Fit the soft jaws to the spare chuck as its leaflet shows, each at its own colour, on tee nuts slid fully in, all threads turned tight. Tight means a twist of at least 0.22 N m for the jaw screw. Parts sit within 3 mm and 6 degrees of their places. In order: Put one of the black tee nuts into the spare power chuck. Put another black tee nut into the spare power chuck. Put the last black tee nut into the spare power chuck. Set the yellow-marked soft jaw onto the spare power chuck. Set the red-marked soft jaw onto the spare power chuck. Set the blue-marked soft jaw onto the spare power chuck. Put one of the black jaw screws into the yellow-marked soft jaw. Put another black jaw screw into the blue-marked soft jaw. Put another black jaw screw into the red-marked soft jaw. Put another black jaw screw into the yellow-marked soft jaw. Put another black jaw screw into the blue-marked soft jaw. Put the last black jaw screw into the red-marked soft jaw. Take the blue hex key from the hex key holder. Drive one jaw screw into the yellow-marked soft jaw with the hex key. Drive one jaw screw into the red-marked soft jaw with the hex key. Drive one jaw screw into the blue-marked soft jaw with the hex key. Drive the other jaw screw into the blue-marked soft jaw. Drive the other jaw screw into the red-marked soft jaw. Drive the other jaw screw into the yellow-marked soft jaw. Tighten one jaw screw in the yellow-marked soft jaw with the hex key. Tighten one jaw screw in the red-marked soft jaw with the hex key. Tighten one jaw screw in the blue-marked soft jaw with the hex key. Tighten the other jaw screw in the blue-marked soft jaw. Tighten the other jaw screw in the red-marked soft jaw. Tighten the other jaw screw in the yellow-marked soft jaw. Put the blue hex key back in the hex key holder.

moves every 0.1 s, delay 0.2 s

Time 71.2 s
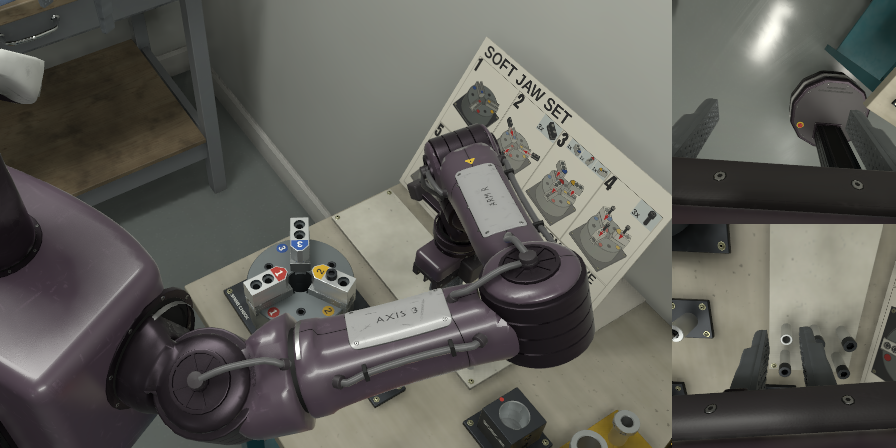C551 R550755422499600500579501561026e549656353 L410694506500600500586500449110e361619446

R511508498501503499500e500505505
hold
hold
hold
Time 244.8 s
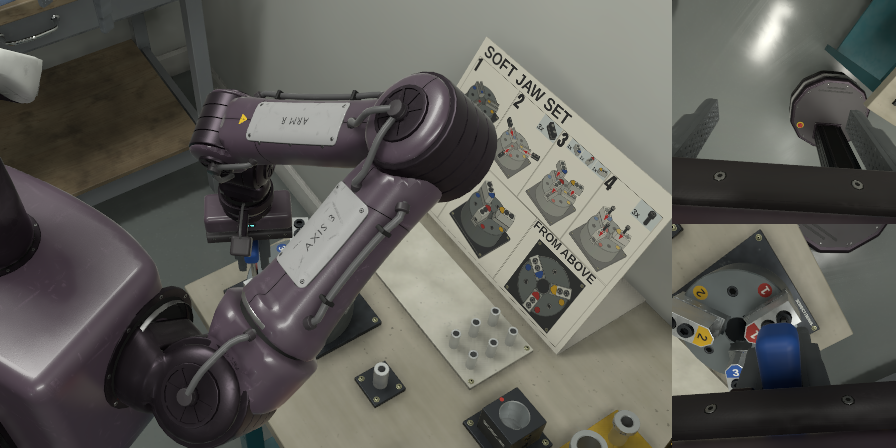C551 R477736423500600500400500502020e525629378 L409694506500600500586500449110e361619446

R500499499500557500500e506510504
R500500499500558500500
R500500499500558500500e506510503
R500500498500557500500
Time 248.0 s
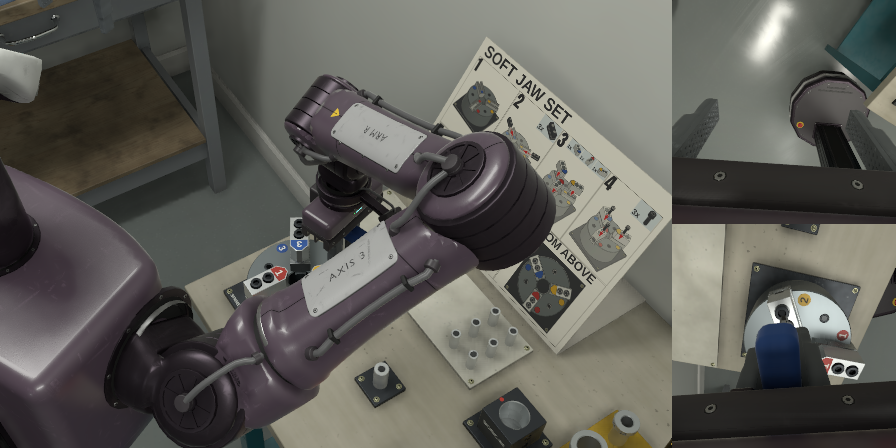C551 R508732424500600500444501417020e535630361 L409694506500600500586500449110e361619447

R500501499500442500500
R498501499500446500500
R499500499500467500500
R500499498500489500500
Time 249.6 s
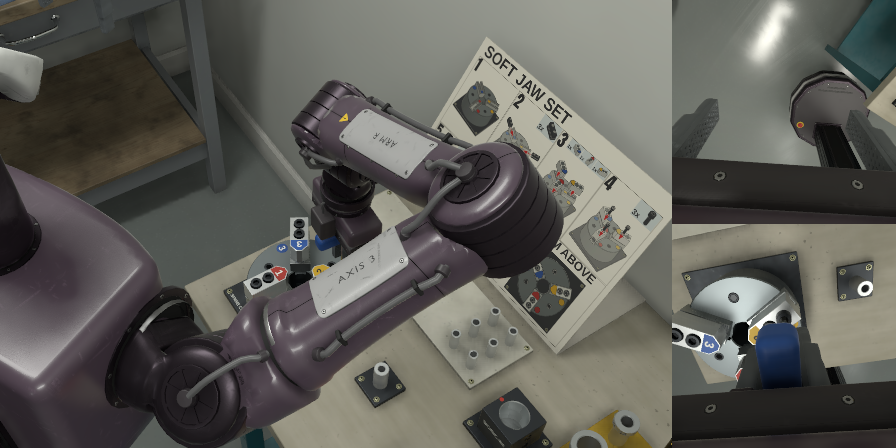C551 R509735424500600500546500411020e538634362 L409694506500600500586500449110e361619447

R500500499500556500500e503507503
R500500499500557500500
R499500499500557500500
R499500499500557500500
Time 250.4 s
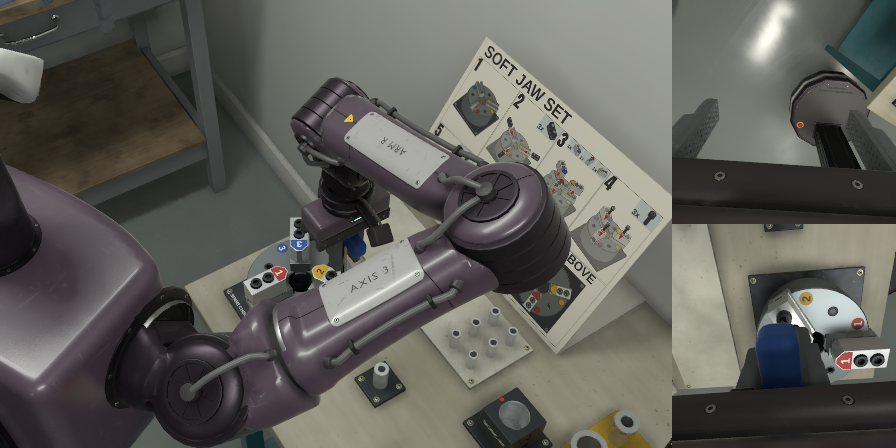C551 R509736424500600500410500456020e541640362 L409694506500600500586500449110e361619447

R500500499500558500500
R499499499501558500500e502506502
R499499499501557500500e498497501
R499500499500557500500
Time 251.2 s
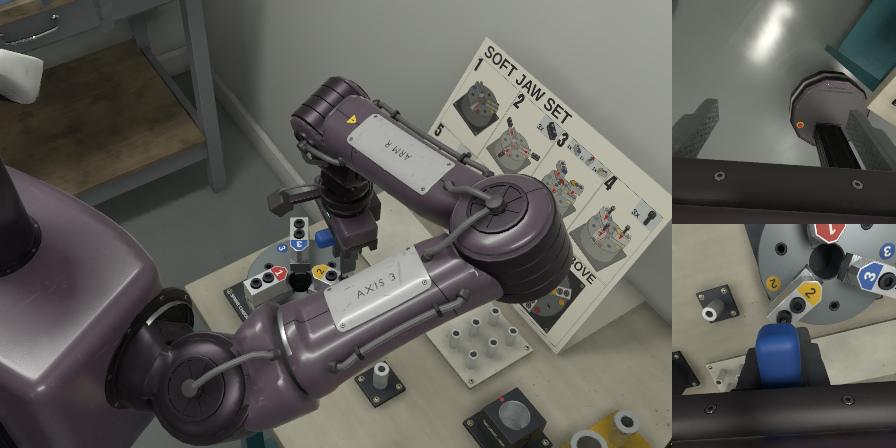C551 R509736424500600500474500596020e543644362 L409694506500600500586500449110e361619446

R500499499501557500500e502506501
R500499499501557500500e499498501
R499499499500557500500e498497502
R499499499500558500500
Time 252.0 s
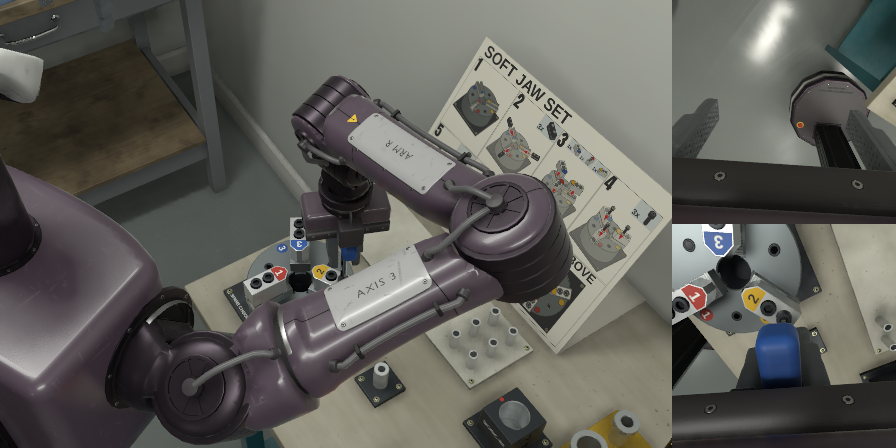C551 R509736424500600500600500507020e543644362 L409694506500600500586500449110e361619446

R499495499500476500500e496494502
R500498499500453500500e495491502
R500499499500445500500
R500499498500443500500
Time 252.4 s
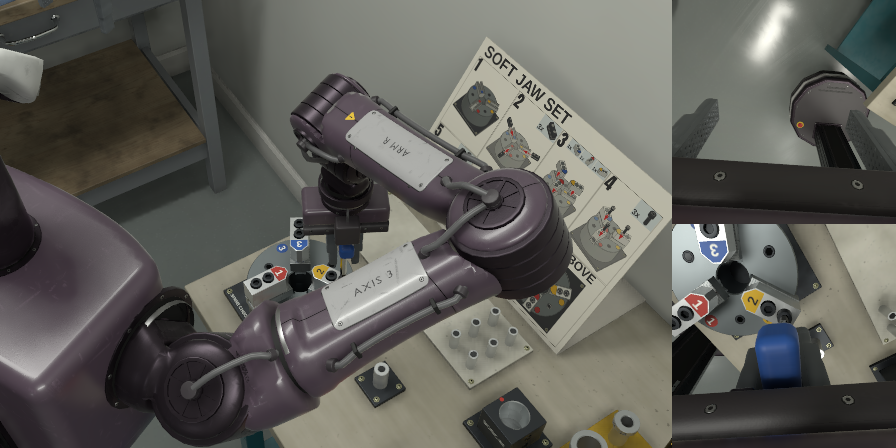C551 R509734424500600500599500517020e542642362 L409694506500600500586500449110e361619446

R499499498500443500500
R500499498500443499500
R500499498500443499500
R499499499500444500500e495493501
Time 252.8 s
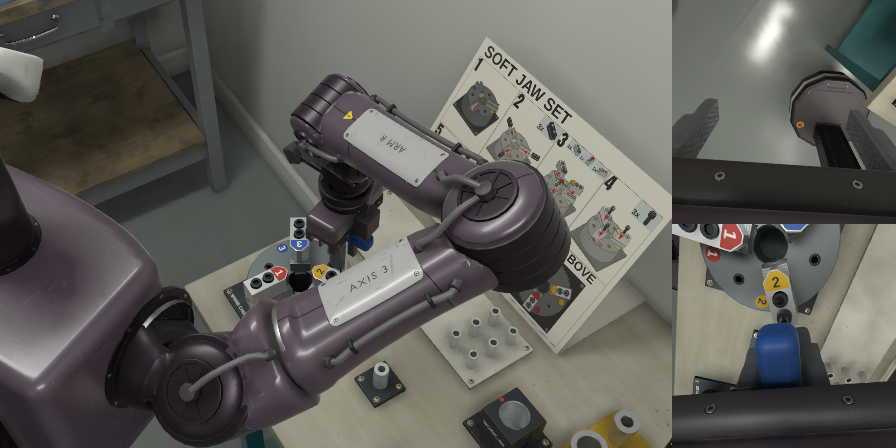C551 R509734424500600500550500586020e541640362 L409694506500600500586500449110e361619447

R500499499500443500500
R500499499500443500500
R500499499500443500500e501500501
R500499498500443500500
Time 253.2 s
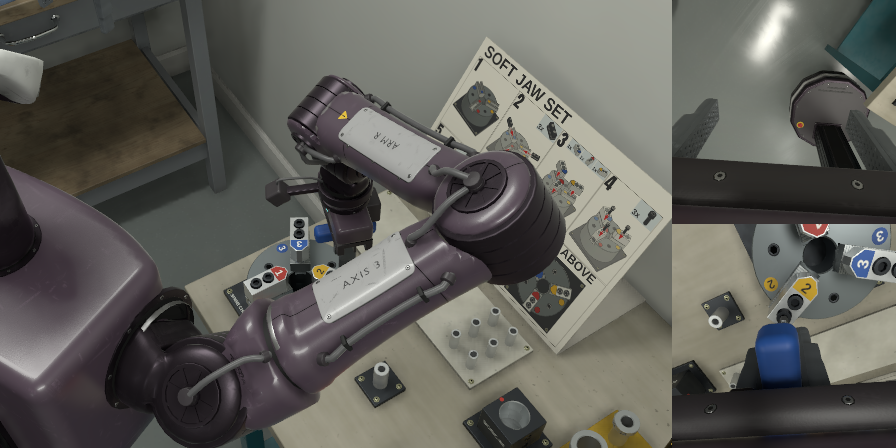C551 R509734424501600500466500594020e539637362 L409694506500600500586500449110e361620446

R500500498500443500500
R500499499500443500500e501502501
R500499499500443500500
R500499499500443500500
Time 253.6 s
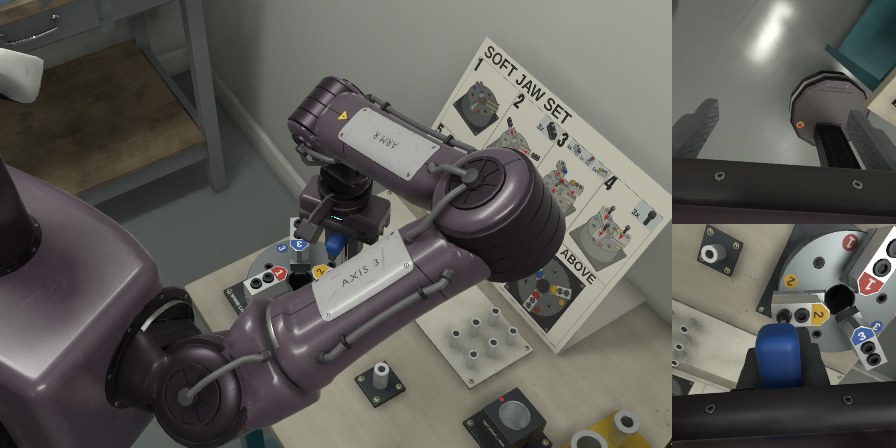C551 R509734424501600500406501533020e539636362 L409694506500600500586500449110e361619446

R500499499500442500500e500501502
R500499498500443500500
R500500498500443500500
R500499499500443500500e499500503
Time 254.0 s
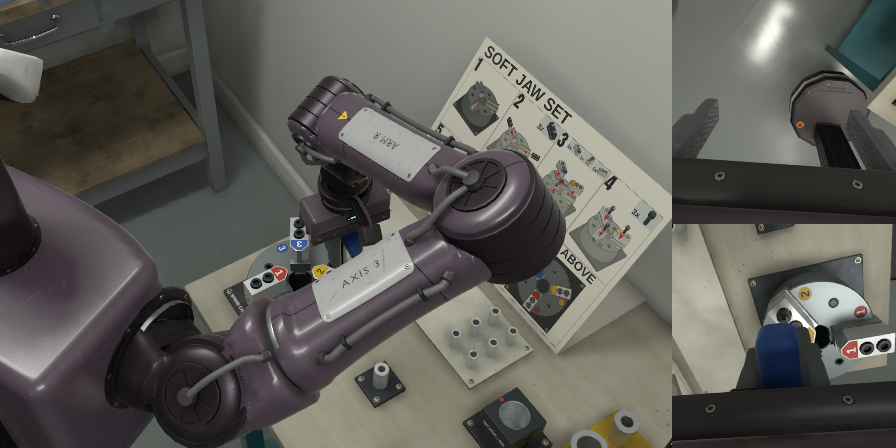C551 R509734424500600500414500448020e539636361 L409694506500600500586500449110e361619446

R500499499499443500500e503505503
R500499499499443500500
R500500499500443500500
R500500499500447500500
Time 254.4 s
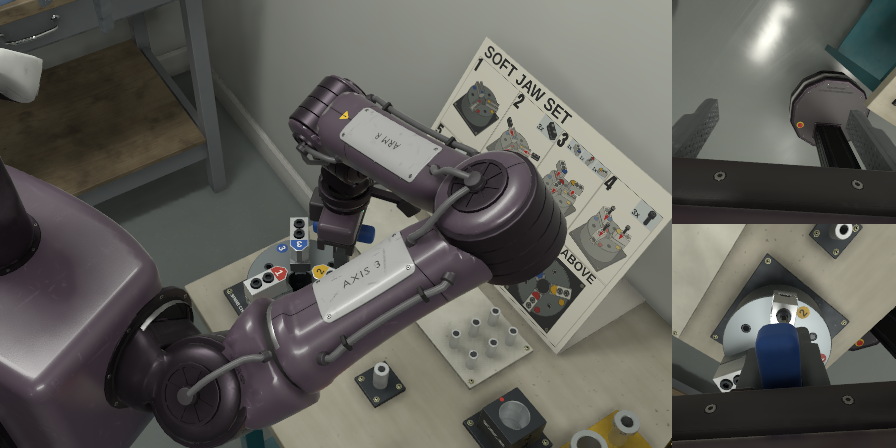C551 R509734424500600500485500401020e539636361 L409694506500600500586500449110e361619447

R500502499500467500500
R500504499500489500500
hold
hold
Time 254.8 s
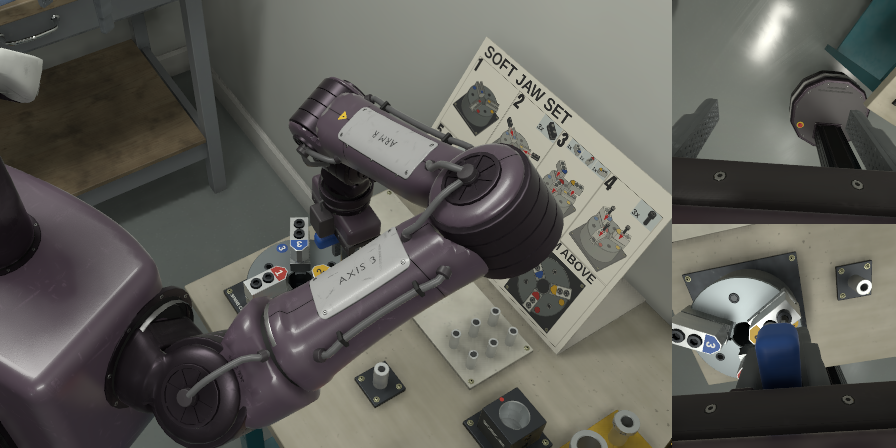C551 R509735424500600500546500411020e538635362 L409694506500600500586500449110e361619447

hold
hold
R499500498501524500500
R499500498501549500500e504507501
R500500499500557501500
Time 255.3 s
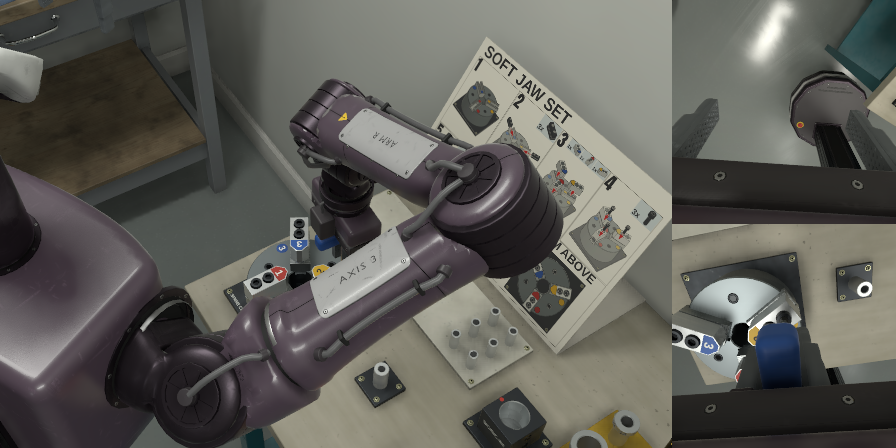C551 R509736424500600500546500411020e538635362 L409694506500600500586500449110e361619447

R500500499500557501500
R499500499500557500500e504508502
R499500499500557500500
R499500499501557500500
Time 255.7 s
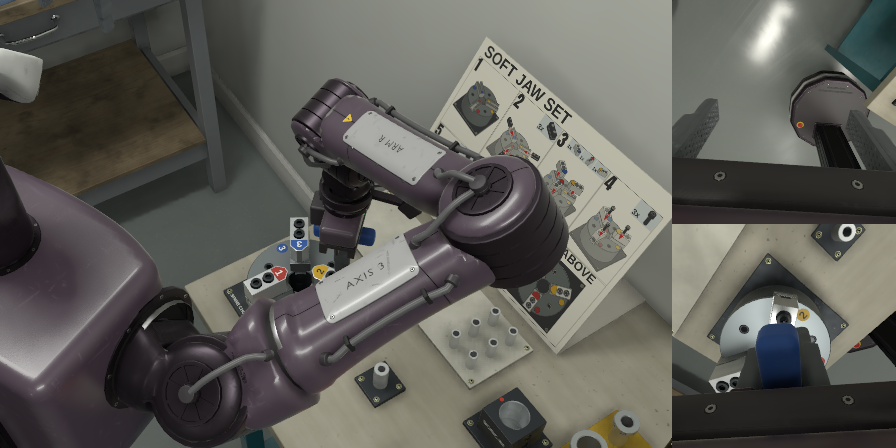C551 R509736424500600500467500406020e541639362 L409694506500600500586500449110e361619447

R499500499501557500500e504508501
R499500499500557500500
R499499499500558500500
R499499499501558500500e503507501
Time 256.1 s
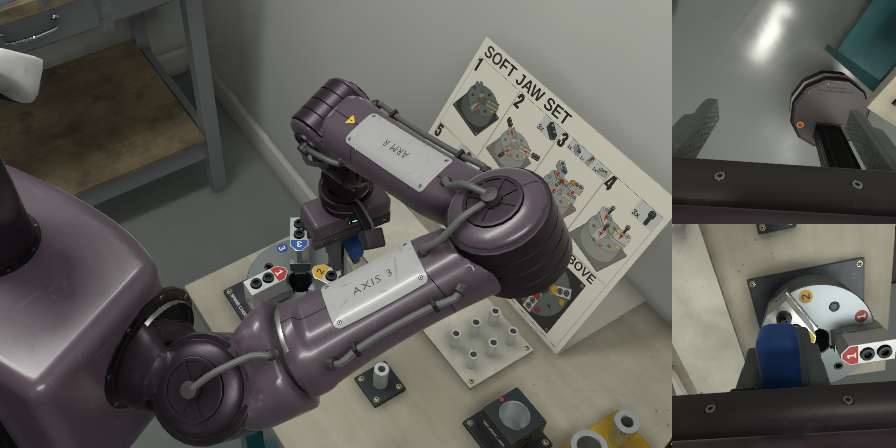C551 R509736424500600500406500465020e542642362 L409694506500600500586500449110e361619447

R499500499501558500500e499500501
R499500499500557500500e498497502
R499499499500557500500
R499499499500558500500e502503501
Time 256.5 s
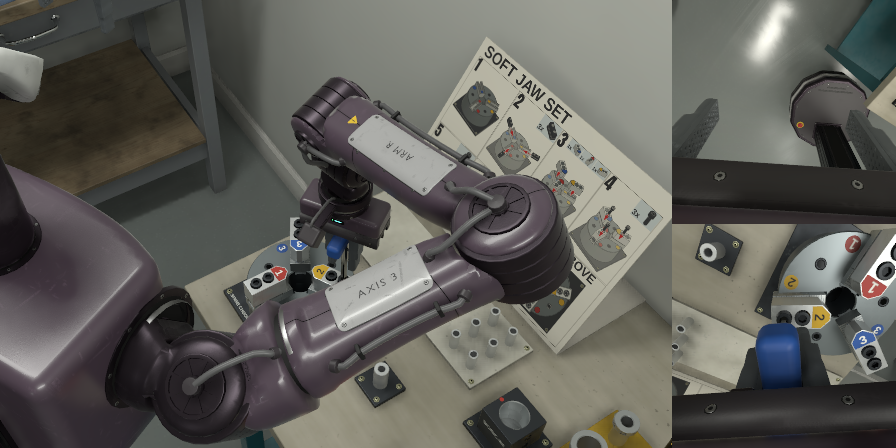C551 R509736424500600500414500551020e543644362 L409694506500600500586500449110e361619447

R500500499500557501500e498496501
R500500499500557501500
R499499499500557500500e501504502
R499499499500558500500e498498502
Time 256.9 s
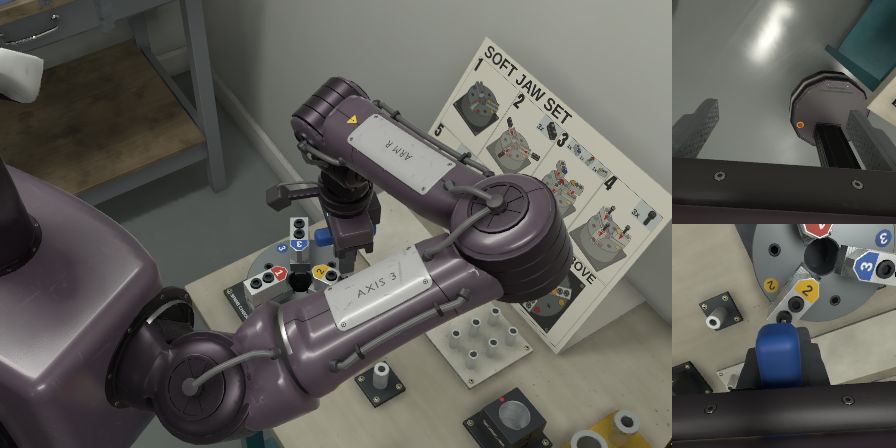C551 R509736424500600500485500599020e543644362 L409694506500600500586500449110e361619446

R499499499500557500500e498496502
R499499499500557500500
R500499499500557500500e501503502
R500499499500558500500e498497501
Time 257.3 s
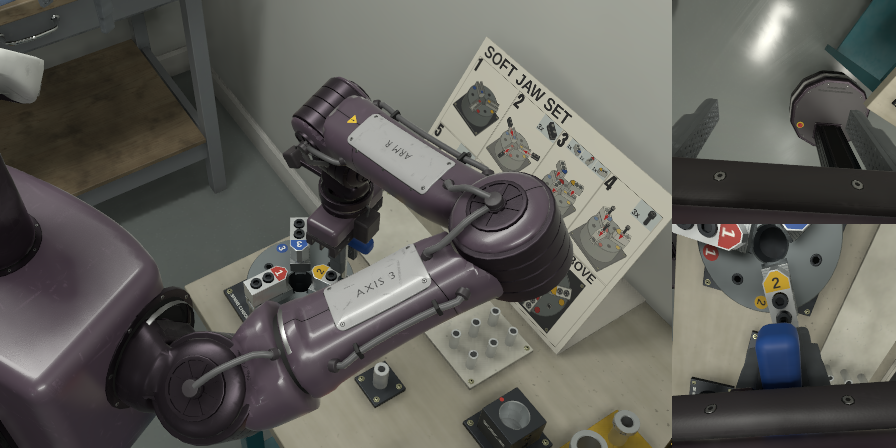C551 R509736424500600500567500574020e543644362 L409694506500600500586500449110e361619446

R500499499500554500500
R499496499500531500500e500500501
R500494499501504500500e499496499
R499495499501475500500e497494500
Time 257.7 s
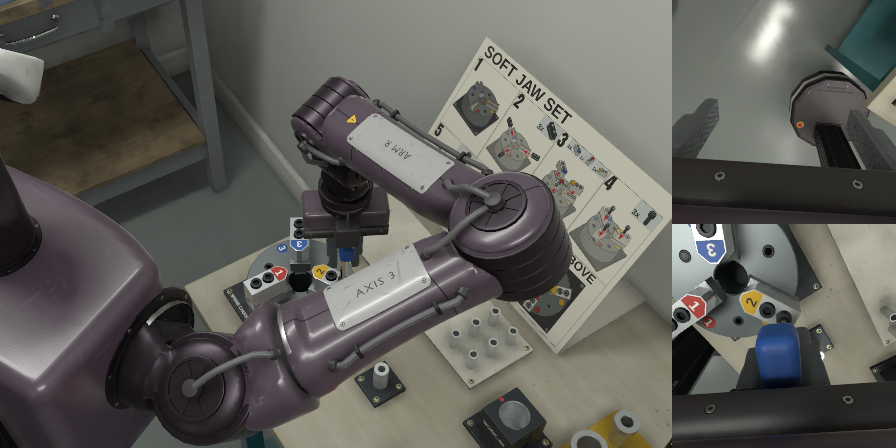C551 R509736424500600500600500498020e543645362 L409694506500600500586500449110e361619446

R499498498500454500500e497494501
R500499498500445500500
R500499499500443500500e495492502
R500499499500444500500
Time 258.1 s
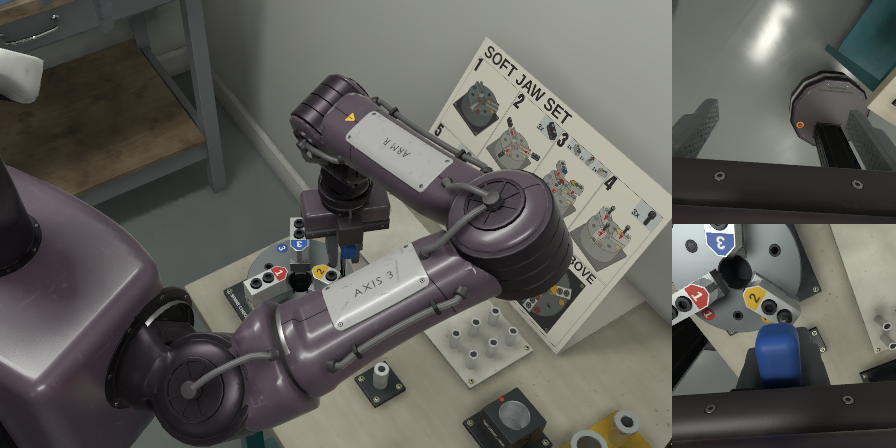C551 R509735424500600500596500527020e542642362 L409694506500600500586500449110e361619446

R499499499500444500500
R500499498500443500500
R500499498500442500500
R500499498501443500500
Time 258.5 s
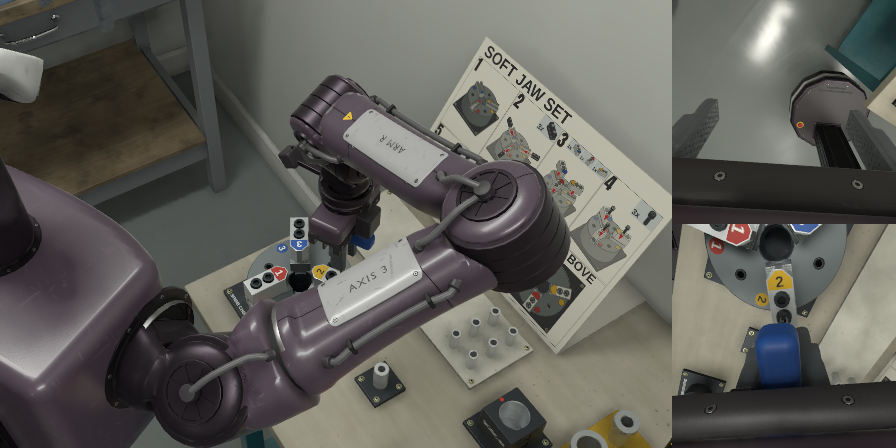C551 R509735424500600500541500591020e541639362 L409694506500600500586500449110e361619446

R500499499501443500500e494492502
R500499499500443500500e497497503
R500499499500443499500
R500500499501443500500
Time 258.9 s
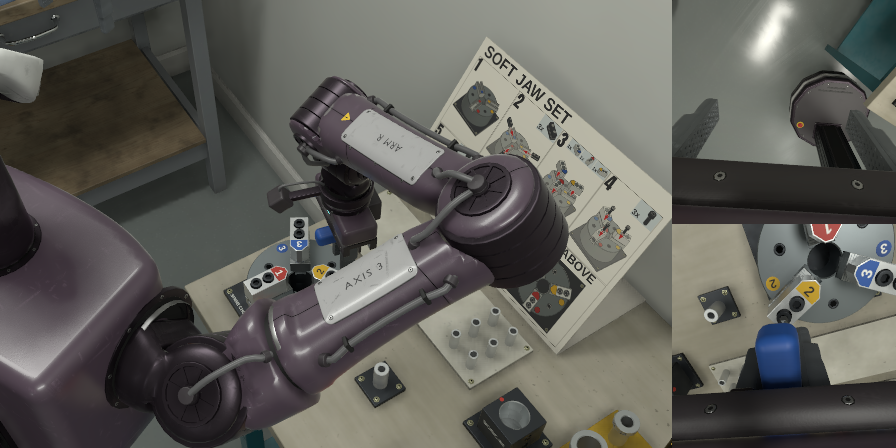C551 R509734424500600500456500590020e539637361 L409694506500600500586500449110e361619446

R500499498500443500500e502503501
R500499498500443500500
R500499499500443500500
R500499499500443500500e499500502
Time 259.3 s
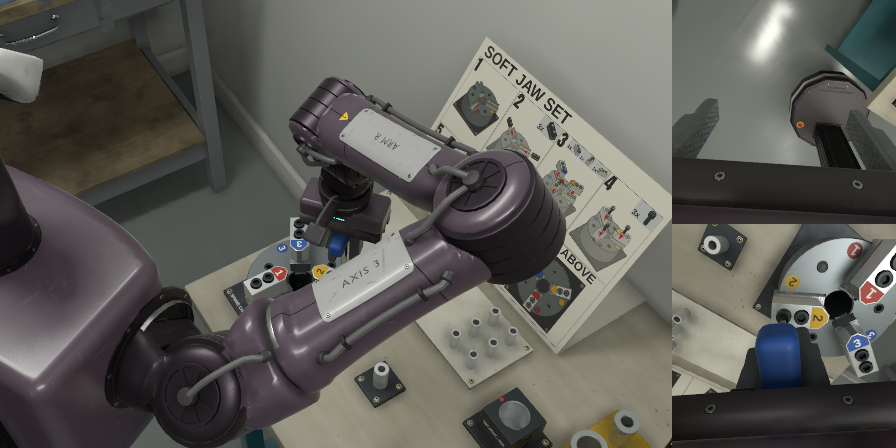C551 R509734424500600500403500523020e539637361 L409694506500600500586500449110e361619446

R500499499500443500500
R500500499500443500500
R500499499500443500500e499499502
R500499498500443500500e502504502
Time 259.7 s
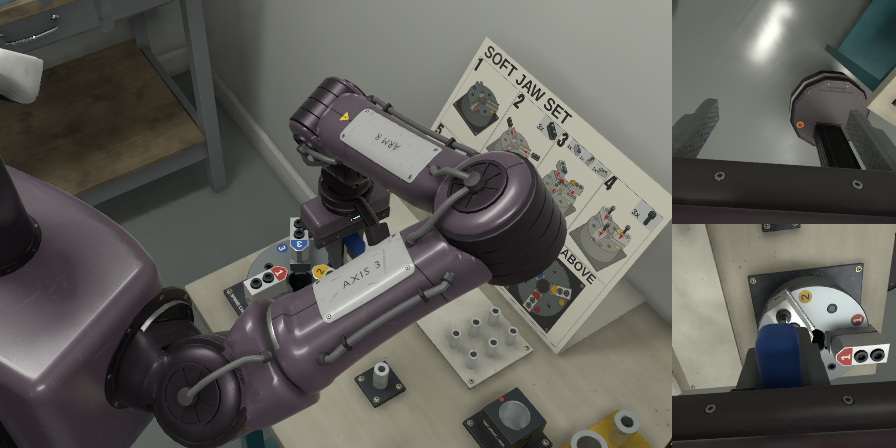C551 R509735424500600500420500440020e539636361 L409694506500600500586500449110e361619446

R500499499500443500500e503505502
R500500499500443500500
R500500499500447500500
R500502499500467500500
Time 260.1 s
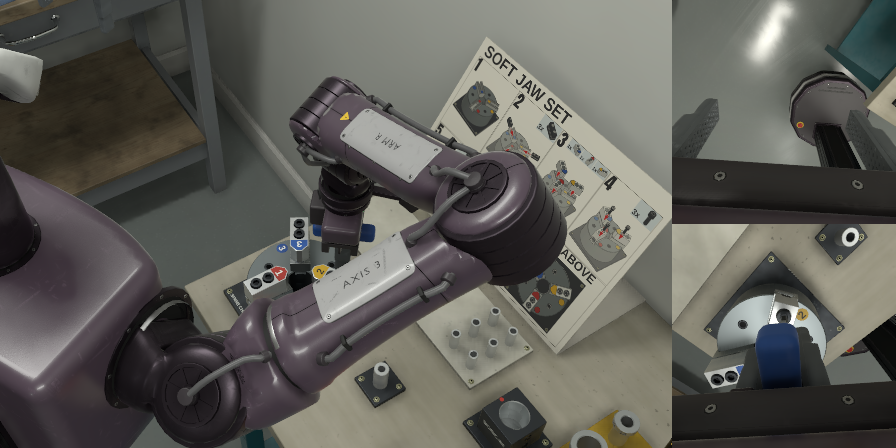C551 R509734424500600500496500400020e539637361 L409694506500600500586500449110e361619446

R499504499500489500500
R499503498500498500500
hold
hold
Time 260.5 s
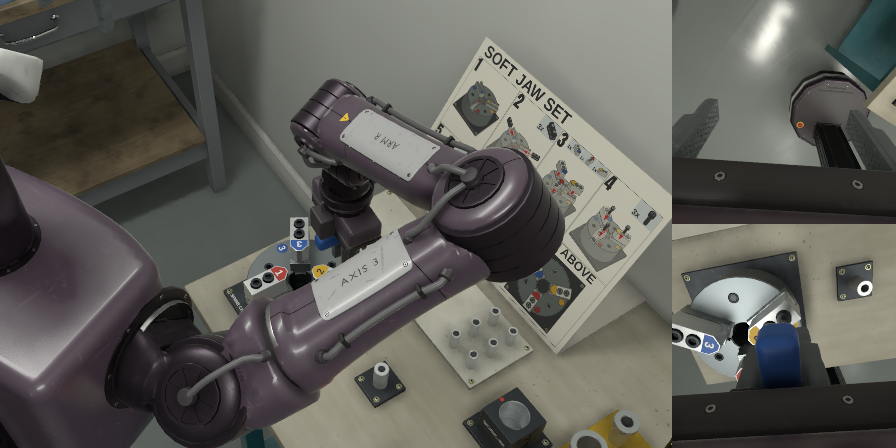C551 R509736424500600500546500411020e539636362 L409694506500600500586500449110e361619446

R500499499
R500499499500504500500
R500499499500524500500
R500499499500546500500e503506502
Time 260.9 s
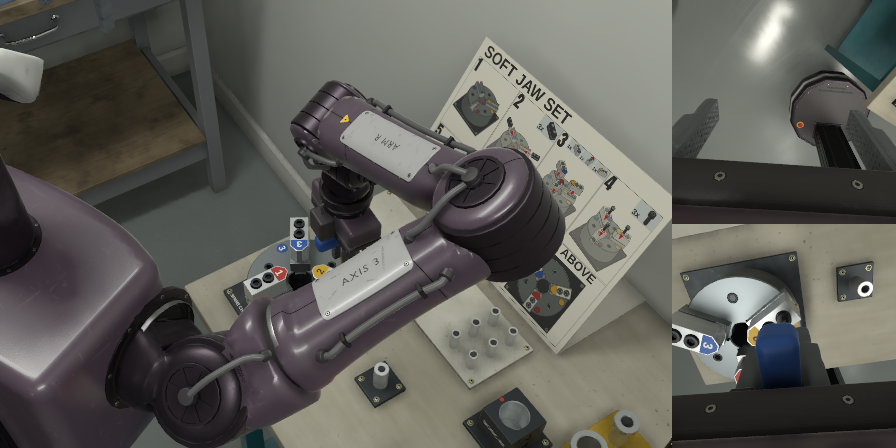C551 R509736424500600500546500411020e539636362 L409694506500600500586500449110e361619446

R500500499500556500500
R499500499501557500500
R499499499501557500500
R499500498500557500500e504507501
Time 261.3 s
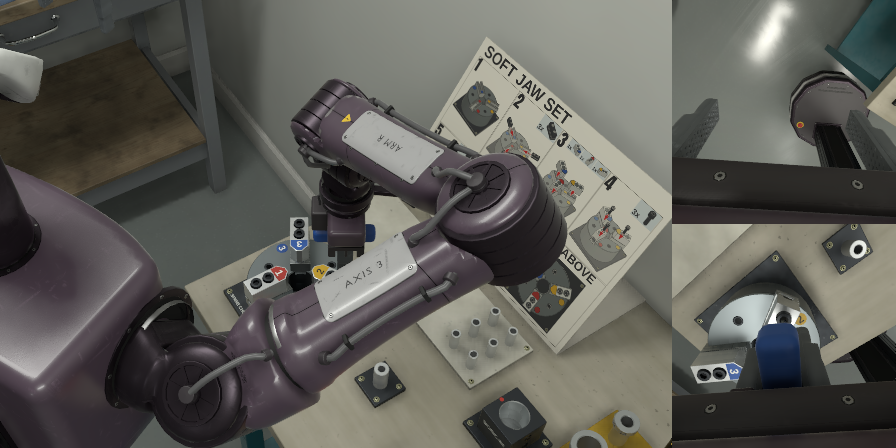C551 R509736424500600499489499401020e540639362 L409694506500600500586500449110e361619446

R500500499500557500500
R499499499500558500500
R499499499501558500500e503507501
R499500499501557500500
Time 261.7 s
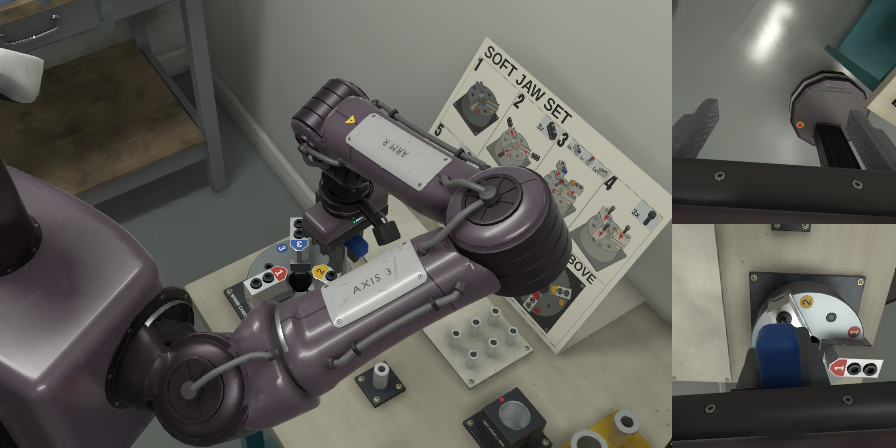C551 R509736424500600500416500445020e542642362 L409694506500600500586500449110e361619446

R499500499500557500500e500502503
R499500499500557500500e498497502
R499499499500557500500
R499499499500558500500e502504501
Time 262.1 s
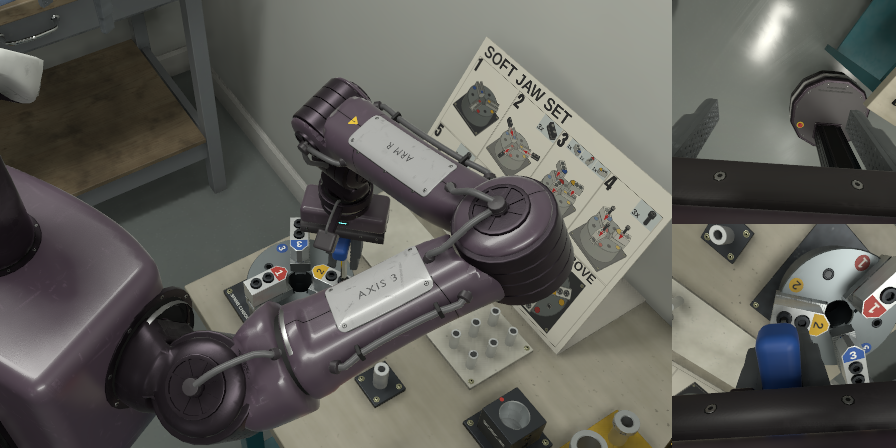C551 R509736424500600500405500531020e543645362 L409694506500600500586500449110e361619446

R500500499501558500500e498497501
R499500499501557500500e498496502
R499499499500557500500
R499499499500558501500e500501502
